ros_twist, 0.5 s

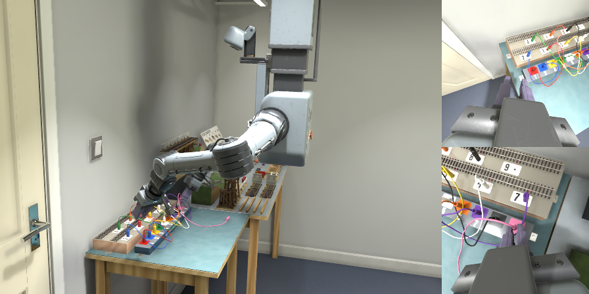R 500 -214 73, 45 26 -85, 51 -86 0, 10. L 468 339 197, 56 -31 -77, -49 -87 0, 22. Base. Camera -160 1652 735, 24 -95 -20, -97 -25 3

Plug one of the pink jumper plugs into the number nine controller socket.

right_twist: {linear: {x: 0.003, y: 0.002, z: -0.013}, angular: {x: 0.02, y: -0.01, z: -0.02}}
right_gripper: {position: 0.001}
left_twist: {linear: {x: 0.000, y: 0.000, z: 0.000}, angular: {x: 0.00, y: 0.00, z: 0.00}}
left_gripper: {position: 0.022}
cmd_vel: {linear: {x: 0.000, y: 0.000}, angular: {z: 0.000}}
